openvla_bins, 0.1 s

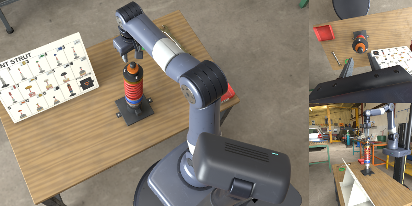R -80 -170 1280, -4 39 92, -81 53 -26, 45. Base. Camera 1584, 4 -39 -92

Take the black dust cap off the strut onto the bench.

128 130 131 128 128 128 104 128 128 128
